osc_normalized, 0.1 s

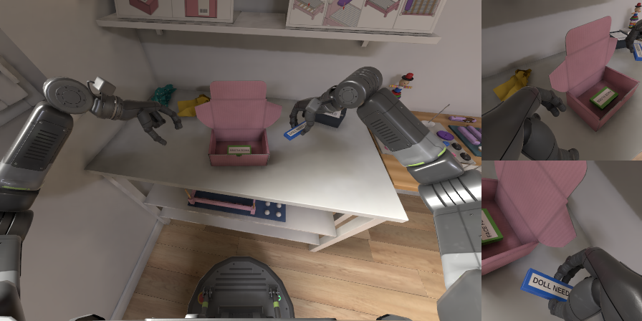R 574 -208 128, 1 -1 -100, 90 45 1, 29, tips 15 24 124, 24 66 126, 7 69 125, -10 43 56, -22 41 51. L 504 218 168, -17 -47 -87, -94 34 0, 61, tips 15 -9 124, 24 -84 125, 7 -84 125, -10 -41 66, -22 -39 60. Base. Head 0 46. Camera 131 0 514, 61 0 -79, 0 -100 0

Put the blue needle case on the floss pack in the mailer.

[-0.018, 0.140, -0.001, -0.002, 0.009, -0.077, 0.71, 0.000, 0.000, 0.000, 0.000, 0.000, 0.000, 0.000, 0.000, 0.000, 0.000, 0.000, 0.000, 0.000, 0.000, 0.000, 0.000, 0.000, 0.000, 0.000, 0.000, 0.000, -0.27, 0.000, 0.000, 0.000, 0.000, 0.000, 0.000, 0.000, 0.000, 0.000, 0.000, 0.000, 0.000, 0.000, 0.000, 0.000, 0.000, 0.000, 0.000, 0.000, 0.000]
